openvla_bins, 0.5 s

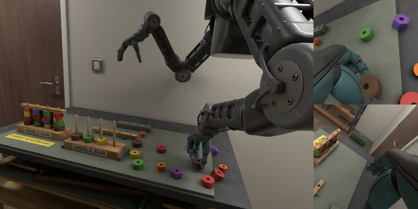R -142 -234 925, -7 97 23, -96 -13 24, 96, tips 15 -12 123, 21 106 124, 4 106 125, -13 107 122. L 161 217 681, -4 99 12, 27 12 -96, 41, tips 15 -19 124, 24 -75 126, 6 -75 125, -10 -40 63. Base. Camera 400, 7 -97 -23

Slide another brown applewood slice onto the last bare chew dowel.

128 128 128 128 128 128 255 128 128 128 128 128 128 128 128 128 128 128 128 63 78 131 128 128 128 70 127 131 129 128 128 128 128 129 128 128 127 123 128 128 128
